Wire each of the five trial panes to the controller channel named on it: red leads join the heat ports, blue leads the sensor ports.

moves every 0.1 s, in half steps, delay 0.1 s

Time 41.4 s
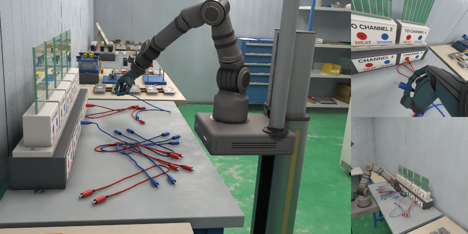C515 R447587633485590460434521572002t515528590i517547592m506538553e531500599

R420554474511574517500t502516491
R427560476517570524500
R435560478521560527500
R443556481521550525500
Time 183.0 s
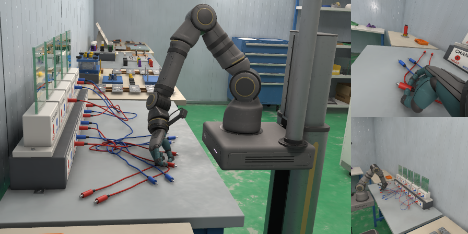C515 R498612520546584471447500415001t515529590i517550591m505537557e519509587

hold
R497492505t502514492i501487492m500501498
R491480514t502516491i501485491
R478466536m500501498
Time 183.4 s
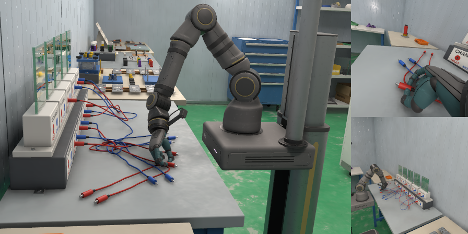C515 R498612520546584471447500415001t515529590i517550591m505537555e519509587

R462456561500502500500t501512494i502488494
R447452585502512498500t500507496i501492496
R442454598506528499500t500507497
R445460594513550497500t501508496i498492495
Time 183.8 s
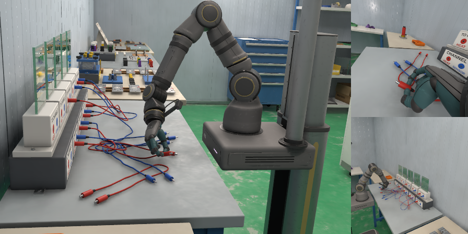C515 R493606527545584470445500416001t515529590i519549592m505538553e524505588

R453468582519568496500t502510495i502490494
R462474570526580493500t501507496i502493496
R466478560529584490500
R470480555530586486500
